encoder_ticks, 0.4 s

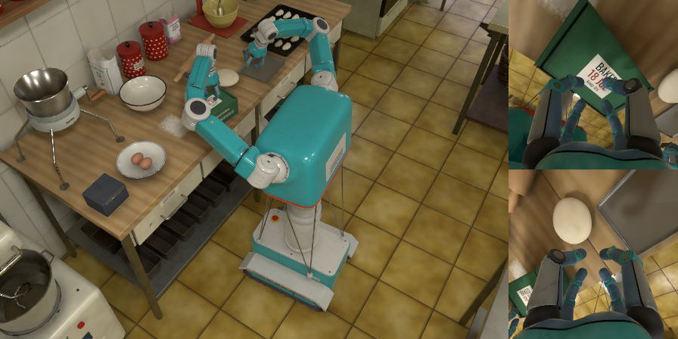R joints 80 81 -36 125 -87 99 63, 437 -298 138, 42 1 -91, -91 0 -42, 31, tips 0 -23 123, 22 0 124, 0 22 123, -23 0 123. L joints 118 24 -72 68 -71 100 57, 474 -19 142, 3 0 -100, 97 -24 2, 39, tips 0 27 124, 26 0 124, 0 -26 124, -26 0 123. Torso joints 282. Base. Camera -468 1211 1446, 33 -56 -76, -87 -49 -3
2963,2971,1635,3470,1057,3179,2766,31,0,-23,123,22,0,124,0,22,123,-23,0,123,3392,2324,1230,2818,1235,3187,2699,39,0,27,124,26,0,124,0,-26,124,-26,0,123,282,0,0,2048

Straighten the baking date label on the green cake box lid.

2961,2972,1635,3471,1057,3178,2766,32,0,-22,123,22,0,124,0,22,123,-23,0,123,3411,2504,1252,3046,1321,3203,2776,39,0,26,123,26,0,123,0,-27,123,-26,0,123,282,0,0,2048
